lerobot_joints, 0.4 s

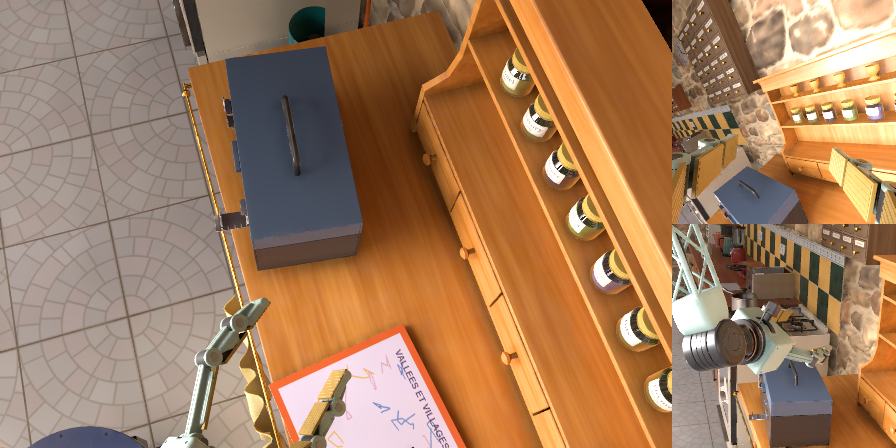R joints 121 16 143 101 73 50, 33 -618 516, 67 -72 -20, -71 -53 -47, 127. Torso joints 234. Camera -148 -578 1358, 35 -15 -92, -30 -95 4
{"j1.pos": 120.6, "j2.pos": 15.8, "j3.pos": 142.5, "j4.pos": 101.1, "j5.pos": 73.2, "j6.pos": 50.4, "grip.pos": 72, "t1.pos": 234.1}

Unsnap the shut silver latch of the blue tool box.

{"j1.pos": 108.3, "j2.pos": 10.2, "j3.pos": 143.3, "j4.pos": 100.3, "j5.pos": 56.0, "j6.pos": 64.0, "grip.pos": 34, "t1.pos": 234.1}
